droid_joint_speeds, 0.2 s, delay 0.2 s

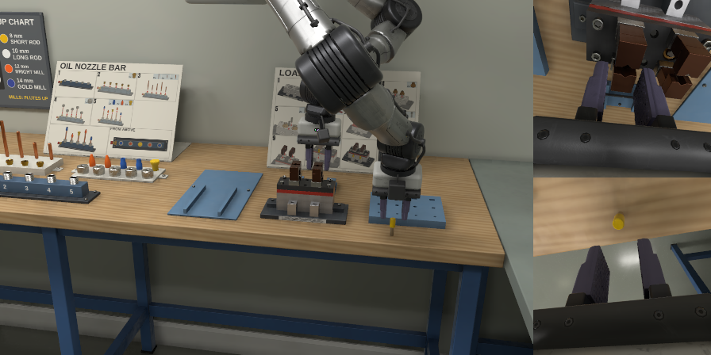R joints 43 41 -97 98 50 -50 -20, 357 -164 75, 0 21 -98, 100 -1 0, 32. L joints 57 4 -128 110 42 -71 36, 183 -22 121, 0 -1 -100, -100 1 0, 30. Torso joints 604. Base. Camera 298 -1309 573, -17 92 -36, 98 18 0

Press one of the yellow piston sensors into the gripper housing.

[-0.09, -0.15, -0.01, -0.26, -0.03, 0.11, -0.04, 0.66, 0.46, 0.13, 0.19, 0.11, 0.45, 0.11, -0.26, 0.69, -0.004, 0.000, 0.000, 0.00]
